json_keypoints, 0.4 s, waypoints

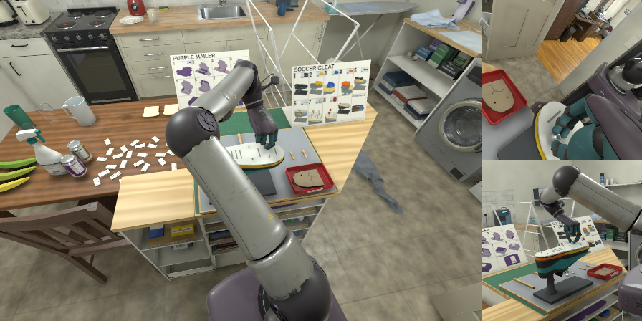R 507 -124 233, 0 -2 -100, -97 -24 0, 7, tips 15 34 124, 23 56 124, 7 58 125, -10 41 60, -22 40 55. Base. Camera 17 130 769, 62 -21 -76, -31 -95 0
{"arm": {"points": [506.6, -122.3, 352.9, 520.2, -121.1, 232.9, 493.5, -127.7, 233.0], "thumb": [14.7, 34.4, 123.6], "index": [23.1, 55.7, 124.4], "middle": [6.5, 58.1, 124.9], "ring": [-10.1, 41.4, 60.3], "little": [-21.6, 40.5, 54.6]}, "base": [0.0, 0.0, 0.000]}

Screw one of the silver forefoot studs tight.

{"arm": {"points": [507.1, -123.2, 363.1, 530.1, -116.7, 243.0, 483.5, -130.6, 243.2], "thumb": [14.6, 24.2, 124.1], "index": [23.2, 69.2, 124.9], "middle": [6.9, 68.4, 125.2], "ring": [-10.1, 41.4, 61.6], "little": [-21.9, 40.5, 55.8]}, "base": [0.1, 0.2, 0.001]}
